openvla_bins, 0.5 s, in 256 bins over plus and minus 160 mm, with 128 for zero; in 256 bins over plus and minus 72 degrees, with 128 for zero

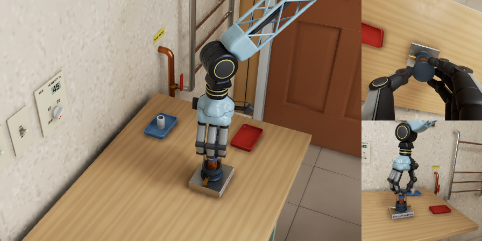R 95 69 1457, 0 80 60, -21 59 -78, 50, tips 0 -33 175, 30 23 176, 0 41 179, -30 26 177. Camera 1083, 0 -79 -61

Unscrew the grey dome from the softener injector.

125 128 127 129 55 73 59 128 128 128 128 128 128 128 127 128 128 128 128
